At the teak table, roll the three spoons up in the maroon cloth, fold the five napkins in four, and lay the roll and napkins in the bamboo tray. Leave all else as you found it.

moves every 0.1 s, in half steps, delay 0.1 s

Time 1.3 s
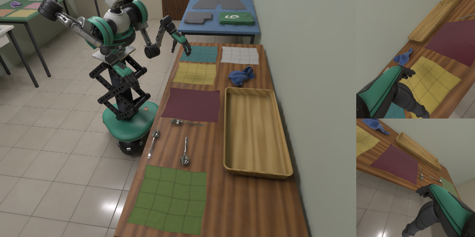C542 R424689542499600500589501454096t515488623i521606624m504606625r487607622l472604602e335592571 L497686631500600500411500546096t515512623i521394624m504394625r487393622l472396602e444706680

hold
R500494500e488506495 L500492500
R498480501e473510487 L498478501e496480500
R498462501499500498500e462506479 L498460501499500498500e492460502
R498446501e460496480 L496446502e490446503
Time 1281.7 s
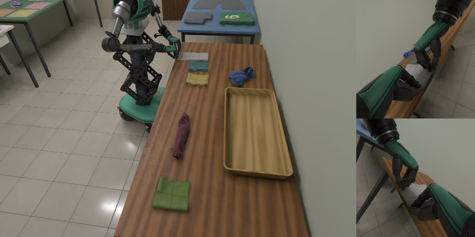C542 R486722687533592519580462546000t512540625i517552626m503553626r487547622l473549609e387662617 L490722708528591471437541566000t513458624i522449626m504447627r489456620l472451610e441673820

hold
hold
Lt504476490
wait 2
Lm500510495
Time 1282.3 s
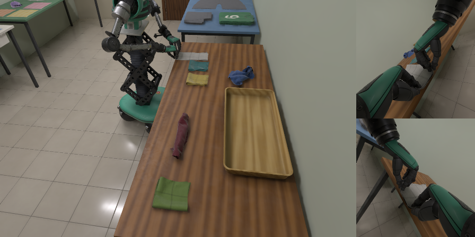C542 R486722687533592519580462546000t512540625i517552626m503553626r487547622l473549609e387662617 L490722708528591470437541566000t513457624i522449626m504447627r488455620l472451610e441673820

Li497515494
hold
hold
L504504503m502510495
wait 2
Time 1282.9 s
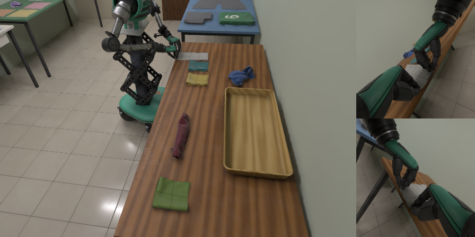C542 R486722688533592519580462546000t512540625i517552626m503553626r487547622l473549609e387662617 L489722708528591470437541566000t511458624i517449626m503447627r488455620l472451610e441673820

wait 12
L504502503
R501502497 L504500503t507475489
R501498497 L504498503504498503500
R501494497 L503494501
R501492497 L501492502504500503500
R501490497 L501490502504500503500
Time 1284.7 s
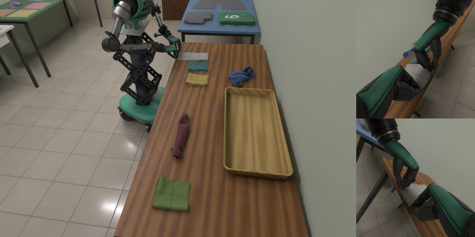C542 R486722688533592519580462546000t512540625i517552626m503553625r487547622l473549609e387662617 L490721708527592472436539566000t511458625i517449625m503448626r488455620l472451610e442673820

R503488496m501493497 L504488503505500504500
R505484497499500503500 L507484501
R510480497497500504500 L511480499505500504500
R513478495497500506500 L513478500505500504500
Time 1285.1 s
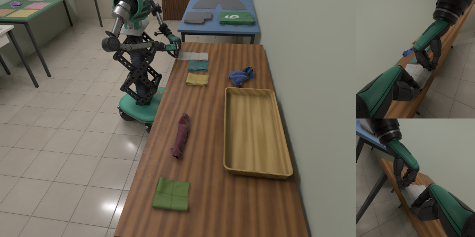C542 R486719687532593519580463546000t512540625i517552626m503553626r487547622l473549609e388661616 L490719708525593474435536567000t511458625i517449625m503448626r488455620l472451610e444673820

R513478495497500506500 L512476498505500504500
R513478495497500506500 L512478501505500504500
R510482497496500505500 L509482500504500503500
R507488496 L507488501503500501500
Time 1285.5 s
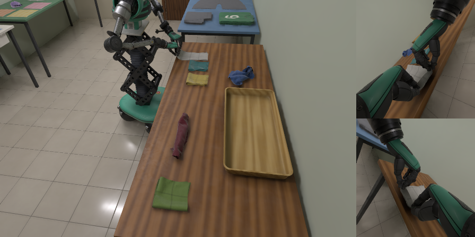C542 R488715687528594517582467547000t512540625i517552626m503553626r487547622l473549609e393660613 L492715708522595476434532568000t511458625i517449626m503448626r488455620l472451610e448672820

R503494496
R503496496498500501500
R501498497
hold
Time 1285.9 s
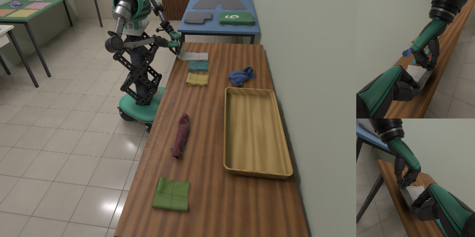C542 R489714687527595516582468547000t512540625i517552626m503553626r487547622l473549609e394660612 L493714707521595477434531568000t511458625i517449626m503448626r488455620l472451610e450672819

hold
R501500497
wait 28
R505494497 L505494502503500501500
R510488497498500501500 L510488502
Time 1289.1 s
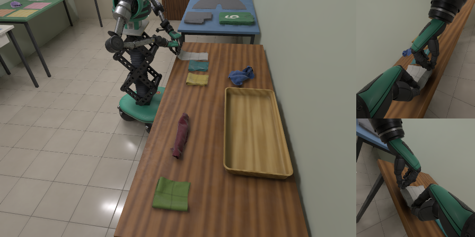C542 R489714687527595516582469547000t512540625i517552626m503553626r487547622l473549609e394660612 L493714707521595477434531568000t512459625i517448626m503449626r488455620l472451610e450672819

R516480496 L515478499503500501500
R522474495497500504500 L521472498504500503500
R528468492497500504500 L528466497
R532464492497500504500 L530466498504500503500
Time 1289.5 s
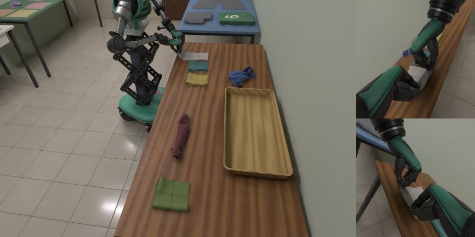C542 R493710687525596515583471547000t512540625i517552626m503553626r487547622l473549609e398660611 L496709707520596479434529569000t512459625i517448626m503449626r488455620l472451610e453671819

R533466494497500504500 L530468498504500503500
R533470494497500504500 L532470497504500503500e536488490
R533476494497500504500 L532476497504498503500e533488490
R533480494497500504500 L532480497504498503500
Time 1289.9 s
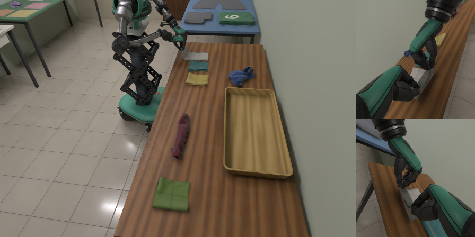C542 R499704686523596513584473548000t512540625i517552626m503553626r487547622l473549609e405660610 L502703706518596481433526570000t512459625i517448626m503449626r488455620l472451610e459669817

R533482494 L532482497
R532482492497500504500 L535482498503500501500
R535482493 L537482497504500503500
R537484492 L537484497
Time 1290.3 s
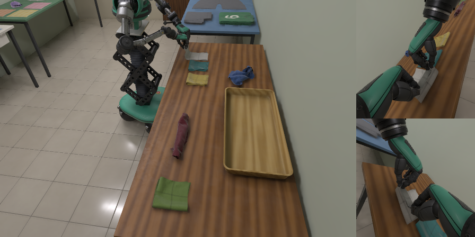C542 R505700685521597512584476548000t512540625i517552626m503553626r487547622l473549609e411661610 L508700705517597483432524570000t512459625i517448626m503449626r488455620l472451610e464668814

R537488492498500501500 L537486497
R537488492497500504500 L538490498501500502500
R537490494 L539490498503500501500
R537494494496500502500 L538494496504500503500
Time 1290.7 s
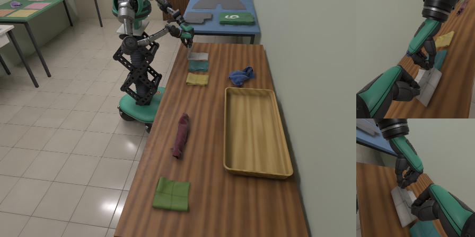C542 R512698684519598512585478548000t512540625i517552626m503553626r487547622l473549609e418662611 L515698704515598484432522570000t512459625i517448626m503449626r488455620l472451610e468666812

R537498492496500502500 L538498496
R536502490 L537502497
R537504492499500503500 L537504497503500501500
R537508492497500504500 L537508497504500503500
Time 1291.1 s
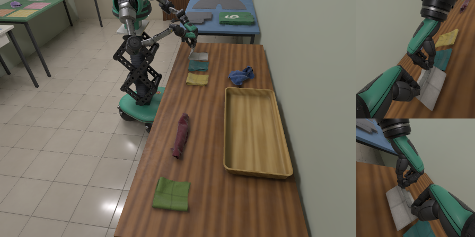C542 R519698683518598510585480549000t512540625i517552626m503553626r487547622l473549609e424664614 L522698703514598485432520571000t511460625i517449626m503449626r488455620l472451610e472665809

R537510492 L539510498504500503500
R537512492496500502500 L539514498
R537514492496500502500 L538514498503498501500
R535514493 L535516498503498501500
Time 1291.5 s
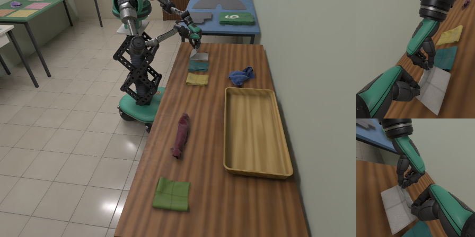C542 R526700682515598509585482549000t512540625i517552626m503553626r487547622l473549609e429665616 L529700702512598487432518571000t511460625i517449626m503449626r488455620l472451610e475664805

R532516492498500501500 L533516499503500501500
R530516493498500501500 L531518499503500501500
R528518492 L531518499
R528520492498500501500 L530522498
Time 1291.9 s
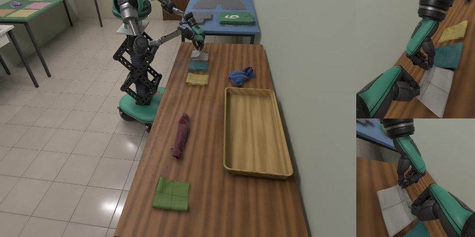C542 R532704681514599509585484549000t512540625i517552626m503553626r487547622l473549609e434667619 L535704701510599488431516571000t511460625i517449626m503449626r488455620l472451610e477664802

R528524492 L529526499503500501500
R530528493498500501500 L529530499
R528530492 L529530499
R526530493498500501500 L527530500
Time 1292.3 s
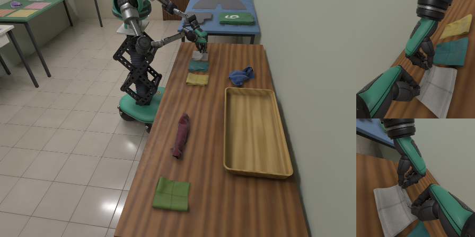C542 R538709680513599508586485549000t512540625i517552626m503553626r487547622l473549609e438668622 L541709701510599489431514571000t511460625i517449626m503449626r488455620l472451610e479664799

R521526493 L523528501
R520522494 L521524501
R513518495 L514518502
R511512494 L510512502
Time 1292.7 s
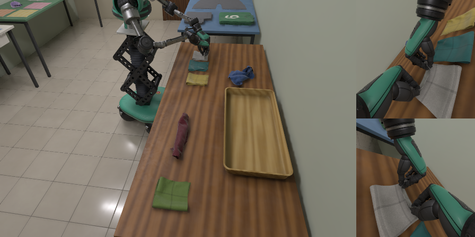C542 R542714680512599508586485550000t512540625i517552626m503553626r487547622l473549609e441668625 L545714700510599489431514571000t511460625i517449625m503449626r488455620l472451610e480665795

hold
R503502496498500501500 L504502503
hold
hold
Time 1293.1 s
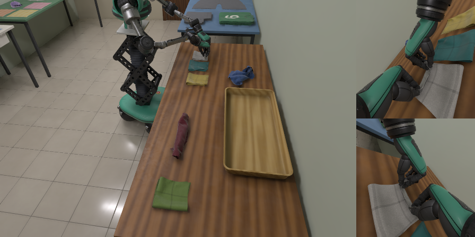C542 R543716680512599508586486550000t512540625i517552626m503553626r487547622l473549609e442669626 L546715700510599489431515571000t511460625i517449625m503449626r488455620l472451610e480665794

hold
hold
hold
hold
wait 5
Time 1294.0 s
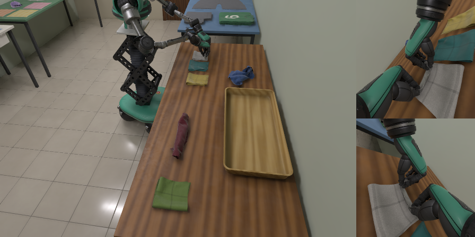C542 R543716680512599508586486550000t512540624i517552626m503553626r487547622l473549609e442669626 L546715700510599489431515571000t511460625i517449625m503449626r488455620l472451610e480665794

hold
hold
hold
hold
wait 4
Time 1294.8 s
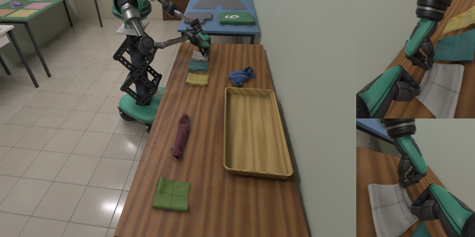C542 R543716680512599508586486550000t512540624i517552626m503553626r487547622l473549609e442669626 L546715700510599489431515571000t511460625i517449625m503448626r488455620l472451610e480665794

hold
hold
hold
hold
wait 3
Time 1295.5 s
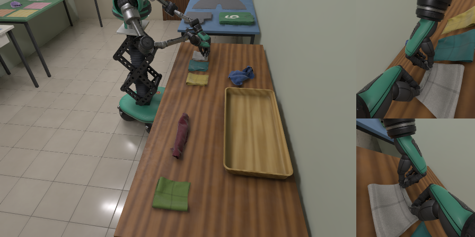C542 R543716680512599508586486550000t512540624i517552626m503553626r487547622l473549609e442669626 L546715700510599489431515571000t511460625i517449625m503448626r488455620l472451610e480665794

hold
hold
hold
hold
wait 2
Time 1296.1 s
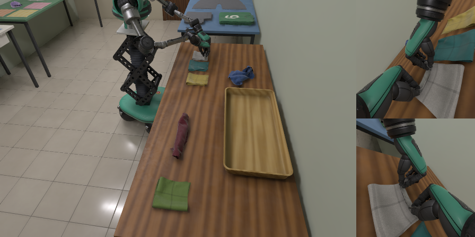C542 R543716680512599508586486550000t512540624i517552626m503553626r487547622l473549609e442669626 L546715700510599489431515571000t511460625i517449625m503448626r488455620l472451610e480665794

hold
hold
hold
hold
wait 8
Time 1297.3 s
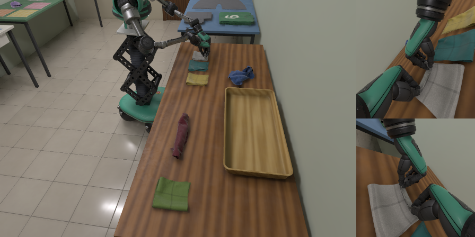C542 R543716680512599508586486550000t512540624i517552626m503553626r487547622l473549609e442669626 L546715700510599489431515571000t511460625i517449625m503448626r488455620l472451610e480665794

R500498496
hold
hold
hold
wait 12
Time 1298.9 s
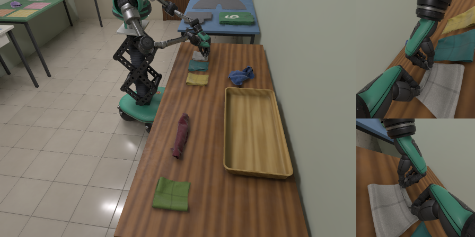C542 R543716680512599508586486550000t512540624i517552626m503553626r487547622l473549609e442669626 L546715700510599489431515571000t511460625i517449625m503448626r488455620l472451610e480665794

hold
hold
hold
hold
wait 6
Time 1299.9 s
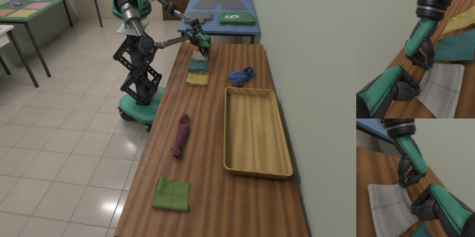C542 R543716680512599508586486550000t512540624i517552626m503553626r487547622l473549609e442669626 L546715700510599489431515571000t511460625i517449625m503448626r488455620l472451610e480665794

hold
hold
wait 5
R498500496 L499502503e505494504
R496502497 L497504504
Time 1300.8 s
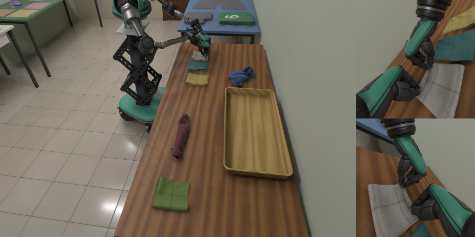C542 R543716680512599508586486550000t512540624i517552626m503553626r487547622l473549609e442669626 L546715700510599489431515571000t511460625i517449625m503448626r488455620l472451610e480665794

R494506497 L494506505
R492508497 L491506505501500502500
R487508498 L490508503
R487508498 L490508503
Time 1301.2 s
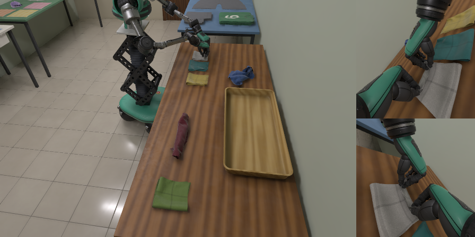C542 R542717680512599508586486550000t512540624i517552626m503553626r487547622l473549609e441669626 L545716700509599489431514571000t511460625i517449625m503448626r488455620l472451610e480665795

R487510498 L488508504
R489508497 L489508506
R492506497 L493506504
R494504497 L496504505
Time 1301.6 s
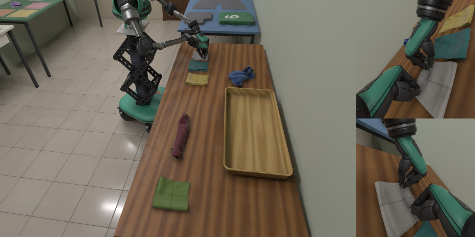C542 R539718680512599508586486550000t512540624i517552626m503553626r487547622l473549609e439670626 L542718700509599489431514571000t511460625i517449625m503448626r488455620l472451610e479665796

hold
hold
hold
hold
L501500502
hold
hold
hold
R500500496
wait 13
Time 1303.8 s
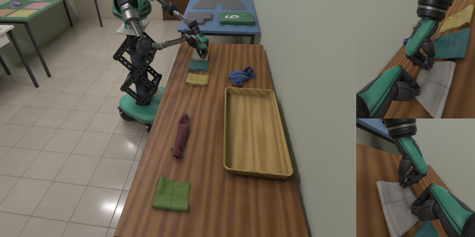C542 R539719680512599508586486550000t512540624i517552626m503553626r487547622l473549609e439670625 L542719700509599489431514571000t511460625i517450625m503448626r488455620l472451610e478666796

hold
hold
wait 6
R500496496 L499496503
R498490496 L497490504
